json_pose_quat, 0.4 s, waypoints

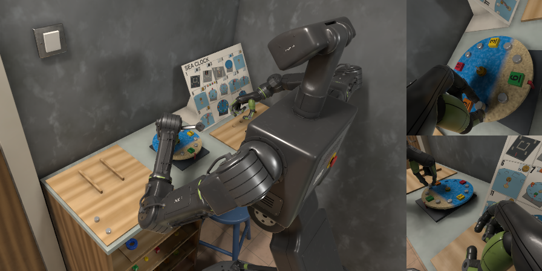R 375 -345 96, -20 61 -77, 91 40 9, 13, tips 17 27 107, 17 67 108, 6 43 74, -10 40 66, -21 39 60. L 469 -28 60, 0 0 -100, -73 68 -1, 4, tips 15 -33 124, 16 -59 125, 7 -46 63, -11 -42 56, -22 -41 51. Base. Camera -164 679 864, 45 -65 -61, -77 -63 9
{"right": {"position": [0.375, -0.345, 0.096], "rotation": [0.263, -0.501, -0.795, -0.220], "gripper": 0.013, "thumb": [0.017, 0.027, 0.107], "index": [0.017, 0.067, 0.108], "middle": [0.006, 0.043, 0.074], "ring": [-0.010, 0.040, 0.066], "little": [-0.021, 0.039, 0.060]}, "left": {"position": [0.469, -0.028, 0.060], "rotation": [0.001, -0.398, 0.917, -0.003], "gripper": 0.004, "thumb": [0.015, -0.033, 0.124], "index": [0.016, -0.059, 0.125], "middle": [0.007, -0.046, 0.063], "ring": [-0.011, -0.042, 0.056], "little": [-0.022, -0.041, 0.051]}, "base": [0.000, 0.000, 0.000]}

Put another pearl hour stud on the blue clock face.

{"right": {"position": [0.374, -0.345, 0.096], "rotation": [0.265, -0.500, -0.795, -0.219], "gripper": 0.014, "index": [0.018, 0.067, 0.108], "middle": [0.006, 0.044, 0.074]}, "left": {"position": [0.467, -0.027, 0.055], "rotation": [0.001, -0.398, 0.917, -0.004], "gripper": 0.000, "thumb": [0.016, -0.044, 0.121], "index": [0.018, -0.049, 0.122], "middle": [0.007, -0.045, 0.063], "ring": [-0.010, -0.042, 0.056], "little": [-0.022, -0.041, 0.050]}}
